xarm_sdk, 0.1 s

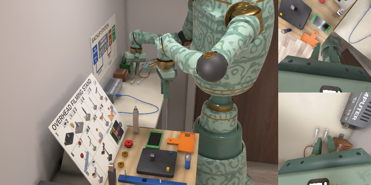R 376 -353 65, 12 2 -99, 99 11 12, 20. L 338 177 207, 0 0 -100, 0 -100 0, 28. Base. Camera 656 1329 846, -16 -87 -47, -98 19 -1
right.set_servo_cartesian([376.2, -353.3, 65.2, 173.3, -0.4, 96.4])
right.set_gripper_position(153)
left.set_servo_cartesian([337.7, 176.5, 207.0, 179.7, -0.1, 0.1])
left.set_gripper_position(219)
base.move(0.0, 0.0, 0.0)

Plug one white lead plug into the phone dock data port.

right.set_servo_cartesian([375.0, -359.6, 63.7, 172.6, 0.0, 98.4])
left.set_servo_cartesian([338.0, 176.8, 207.0, 179.7, -0.1, 0.1])
base.move(0.1, 0.1, 0.0)
